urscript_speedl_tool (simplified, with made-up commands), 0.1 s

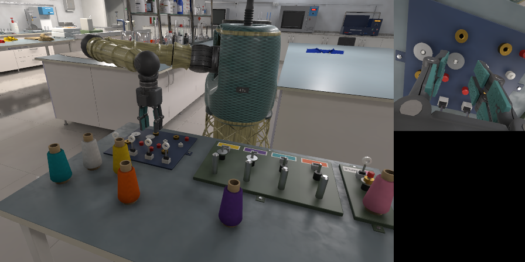R -164 384 851, 1 100 -1, 94 -1 -34, 46. Camera 455, 1 43 90, 100 -3 0

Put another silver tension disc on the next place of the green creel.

speedl(in_tool([0.001, -0.019, 0.032, 0.00, 0.00, 0.00]), a=5)
rq_move(151)
